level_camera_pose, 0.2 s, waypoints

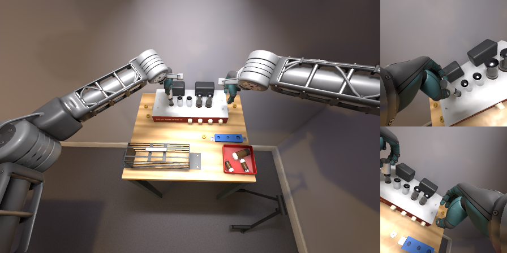R 149 436 400, 0 100 0, 3 0 100, 39, tips 16 20 124, 24 74 126, 6 74 125, -10 40 66. L -94 488 485, 0 100 0, -2 0 -100, 24, tips 15 -27 124, 24 -65 125, 6 -66 124, -10 -41 61. Head 1 59. Camera 653, 0 86 51, 100 0 0
R537609350500600500503500600039t500500500i500500500m500500500r500500500 L476622371500600500498500400024t500500500i500500500m500500500r500500500 E500500

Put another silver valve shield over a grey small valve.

R537609350500600500503500600040m500501500 L477625371501600501498501400009t501497499i500502499 E499500
